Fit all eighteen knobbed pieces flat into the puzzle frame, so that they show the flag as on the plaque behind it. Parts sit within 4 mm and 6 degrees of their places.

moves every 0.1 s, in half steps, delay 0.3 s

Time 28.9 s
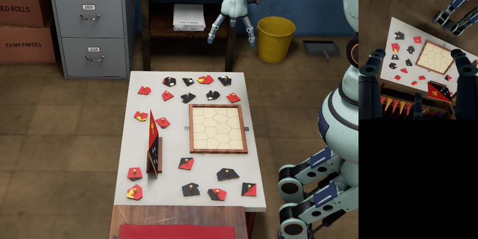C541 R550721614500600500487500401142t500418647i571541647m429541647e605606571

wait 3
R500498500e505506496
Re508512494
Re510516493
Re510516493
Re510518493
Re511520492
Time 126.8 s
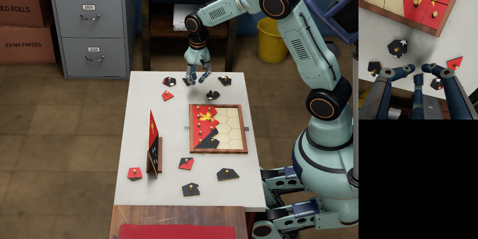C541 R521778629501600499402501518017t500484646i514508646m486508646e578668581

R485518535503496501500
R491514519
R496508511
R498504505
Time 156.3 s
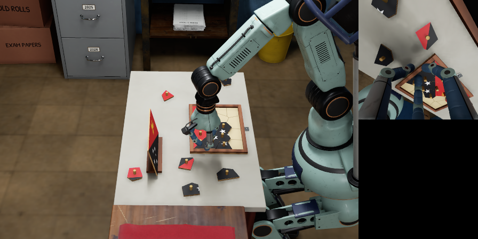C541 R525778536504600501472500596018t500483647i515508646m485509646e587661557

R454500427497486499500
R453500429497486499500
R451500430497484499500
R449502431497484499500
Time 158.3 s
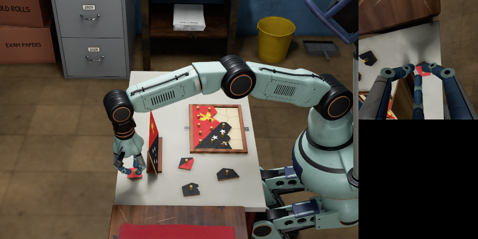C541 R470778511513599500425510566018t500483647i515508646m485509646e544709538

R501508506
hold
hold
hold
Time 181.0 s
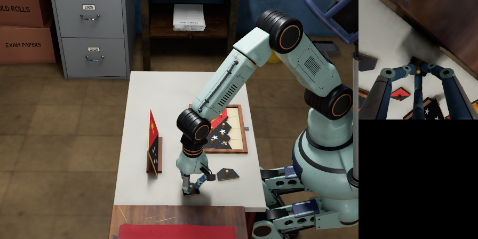C541 R514789502500600500401500489017t500483647i514508647m486508647e571673541

Rt500506500i495497500m504497500
hold
Rt500506500i495497500m505497500
Rt500506500i494497500m505497500
Rt500501499i499499499m505497499
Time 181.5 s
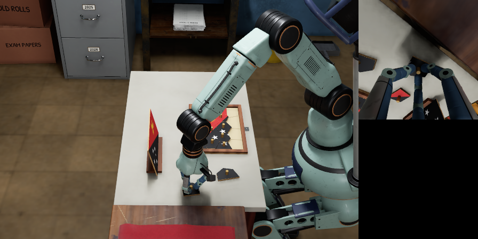C541 R514789502500600500401500489012t500486647i512507647m487507647e571673541

Rt500505497i493496495m506497496
Rt500510494i487492491m512493492
Rt500511494
R500494500t500510495m511494493
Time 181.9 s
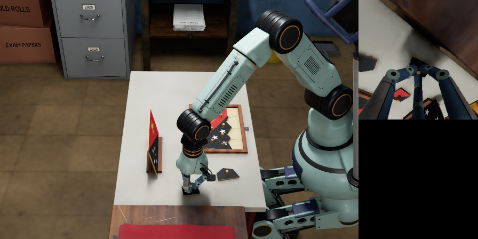C541 R514789502500600500401500489006t500489648i510506648m490505648e571673541

R500482500
R503468503500496500500
R509460509500490500500
R519460522500482500500
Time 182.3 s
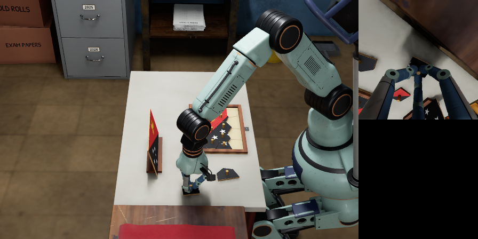C541 R514788502500600500401500489004t500490647i509505647m491505646e571673541

R529464540500470500500
R543474555500458500500
R553488568500446500500
R560498574502440499500t500511495i486492492m513493493
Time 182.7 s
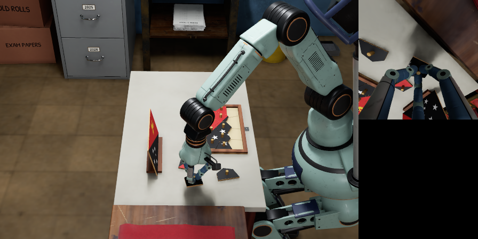C541 R516781505500600500402500481004t500490647i509505647m491505646e576669545

R561500578502438499500t500512494i484491490m514492491
R560500576501438497500t500513493i483490489m516491490
R561500578501438497500
R559500579502438499500
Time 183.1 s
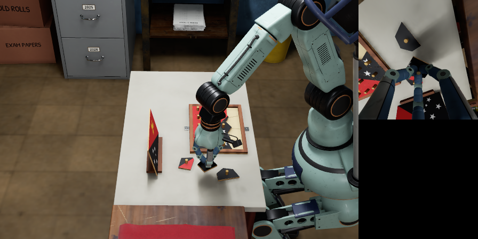C541 R529778521500600500419500441004t500490647i509505647m491505646e587662553

R559498577502440499500
R556498571502442499500
R551500565502448499500
R542506554502458499500
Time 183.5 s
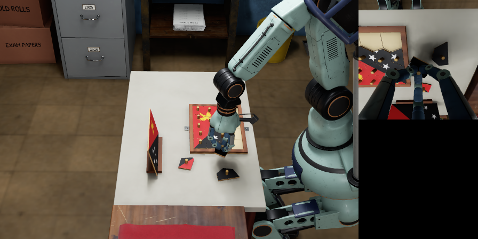C541 R541778536500600500449500414004t500491646i509505647m491505646e600656561

R531516539502468499500
R518524525502478499500t500511494i486491491m514492491
R510528513500488500500t500509495i488492493m511494493
R505526506
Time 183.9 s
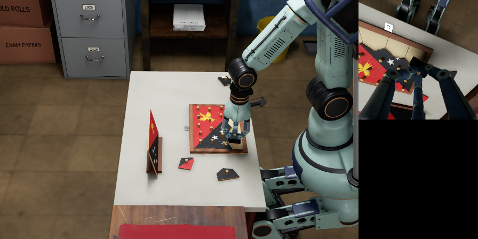C541 R552779551500600500487500401004t500491646i509505647m491505646e612654563

R502520504
R500512500
hold
hold
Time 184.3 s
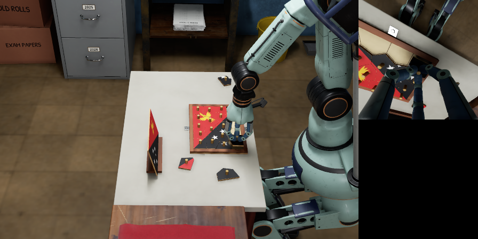C541 R555784553500600500495500400004t500490646i509505647m491505646e610654563

R500500500
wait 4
R500504500500496500500
R500508500
R500510500
R500510500500498500500
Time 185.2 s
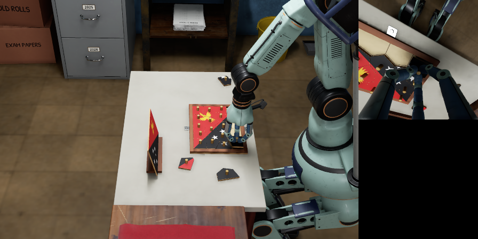C541 R555785553500600500495500400004t500490646i509505647m491505646e608654562

R500508500
R499506498
R499506498
hold
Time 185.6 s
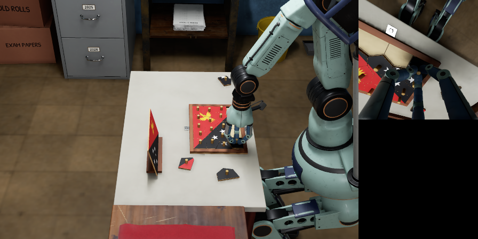C541 R555787553500600500498500400004t500490646i509505647m491505646e606655562

Ri487492492m512493493
Rt500511494i486491491m514492492
Rt500512494i484490490m515492491
Rt500513493i483490489m516491490
Rt500510495i487492492m512493493
Rt500503499i496497498m504498498
Rt500499500i501501500m499501500
Rt500497500i503502500m497502500
Rt500495500i504502500m496502500
Rt500494500i505503500m495503500
Rt500493500i505503500m497502500
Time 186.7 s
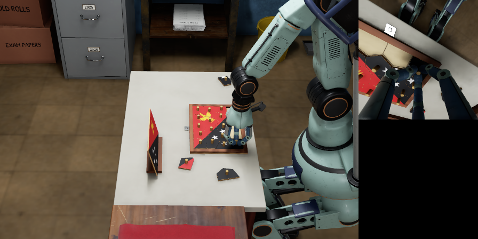C541 R554788553500600500498500400006t500489647i510506647m490506646e605655562

R500502500i505503500
R500500500t500496500
R500488500t500498500i501501500m501500500
R501474502500502500500t500505498i493496497m506496497
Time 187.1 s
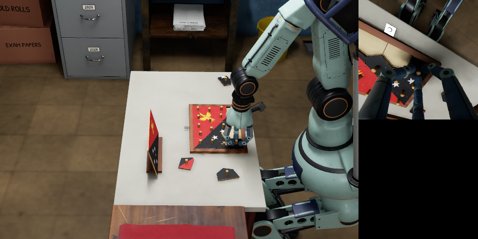C541 R554788553500600500498500400016t500484646i514508646m486508646e605655562

R500464511500508500500t500511496i486492494m512493494
R499460522500518500500t500501501i500500501m498501501
R497464543500534500500t500500501i500500501m500500501
R497474563502550499500t500495503i506504504m493504504
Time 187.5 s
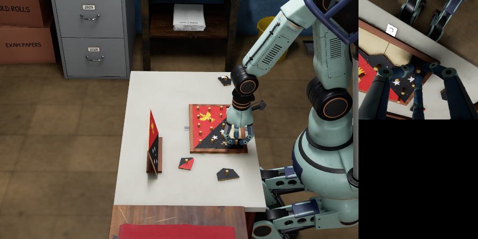C541 R554786553500600500497500400017t500482646i515509646m487508646e608654562

R498486584501568497500i504502502
R497496600500582500500t500498501m496502501
R495500605500586500500
R496500609502586499500
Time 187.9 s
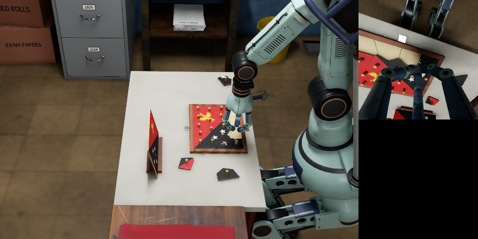C541 R554778562500600500473500404011t500485646i512507645m489506645e615653562

R498500608504586498500
R497500606502586499500
R497502606502586499500
R498502608502586499500
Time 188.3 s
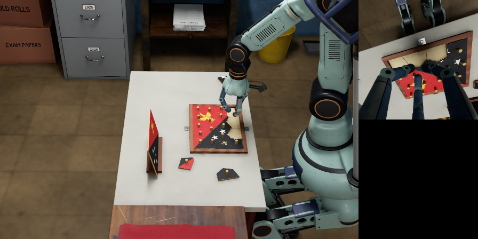C541 R553777584500600499422499438018t500483647i515508647m485508646e610654559

R496500607504586498500
R496500607504588498500
R496502609502588499500
R497502606503584501500
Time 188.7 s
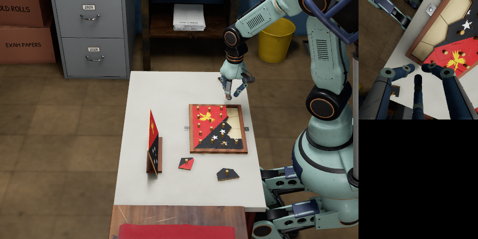C541 R553777607500600499400500497018t500483647i515508647m485508646e601656564

R498504593503576501500
R499508580502566499500
R499514562502550499500
R498518545503534501500
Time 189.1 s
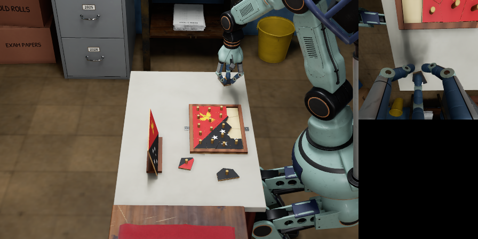C541 R552777630500600499419501558018t500483647i515508647m485508646e592660575

R498514525503522501500
R499508513502510499500
R500504504500504500500
hold
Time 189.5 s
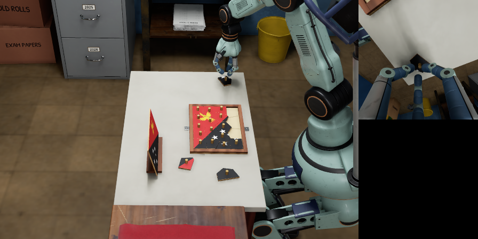C541 R552780644500600499448501585018t500483647i515508647m485508646e587664585

hold
hold
hold
hold
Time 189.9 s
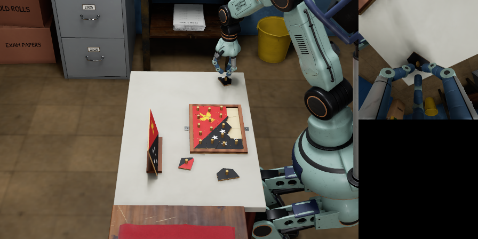C541 R552781646500600500453500588018t500483647i515508647m485508646e586665586

hold
R500510500
R502522499
R503528501
R501528502
R500524500
R499518498
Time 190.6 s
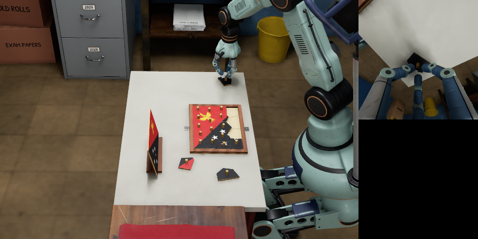C541 R552784646500600500452501588018t500483647i515508647m485508646e586666587

R499508498
hold
hold
Rt500505500i495497500m504498500
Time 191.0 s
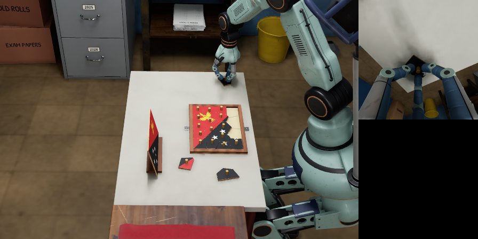C541 R552789646500600500452501588018t500483647i515508647m485508646e584668590

hold
Rt500505500i495497500m504498500
Rt500505500i495497500m504498500
Rt500505500i495497500m504498500
Rt500503498i496498497m503498498
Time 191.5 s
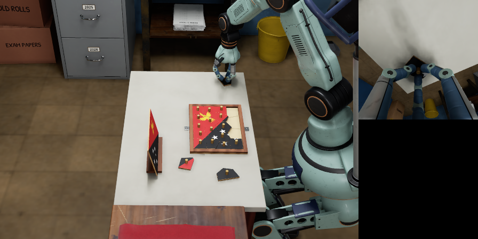C541 R552789646500600500452500588011t500487647i512507647m488507647e584668590

Rt500507495i490494493m509495494
Rt500512493i485491489m515491490
R500494500t500513493i484491489m516491490
R498480501
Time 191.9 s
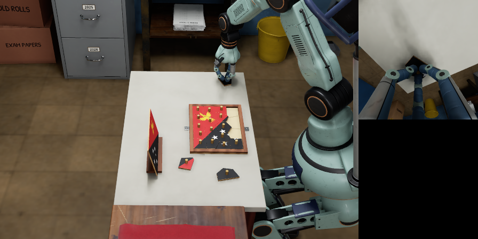C541 R552789646500600500452500588006t500489648i509505648m489506647e584668590

R498468496500496500500
R501460488500488500500
R503460477500476500500
R502464460500462500500
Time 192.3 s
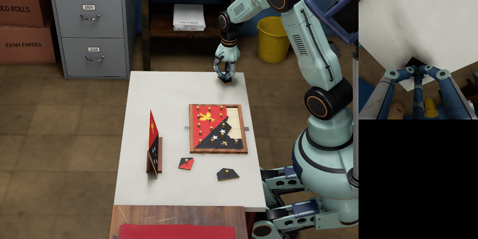C541 R552787646500600500452500588004t500490646i508505646m490505646e584667589

R501476443500444500500
R501490429499430498500
R502498422499422498500
R502500422500420500500
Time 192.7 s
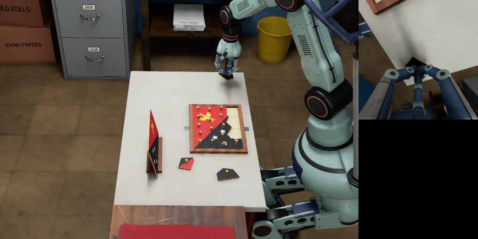C541 R552779641500600500438500578004t500490646i508505646m490506646e589663582

R503500420500422500500
R503500420497422499500
R503500420497420499500
R503500420498420501500
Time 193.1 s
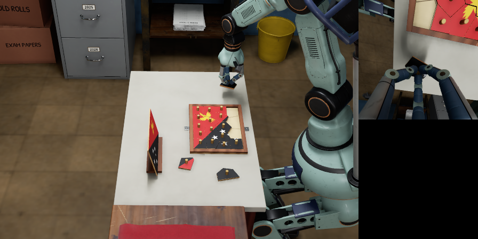C541 R553778622500600501403500525004t500490646i508505646m490506646e594659572

R503500420498420501500
R502500422500420500500
R501500420500420500500
R503500420497420499500
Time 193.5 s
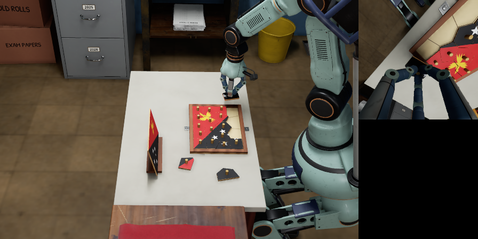C541 R554778605500600500406500466004t500490646i508505646m490506646e601656564

R503500420497422499500
R501500420498422501500
R503500424498426501500
R503500433499434498500
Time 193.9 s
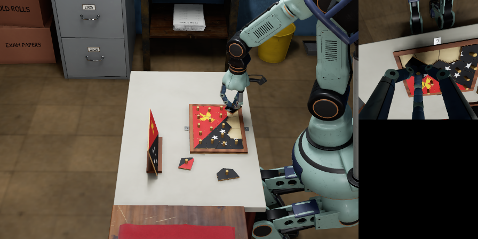C541 R554778589500600501436501423004t500490646i508505646m490506646e609654560

R502506446499446498500
R500516461498460501500
R501524473498474501500
R502528486498486501500
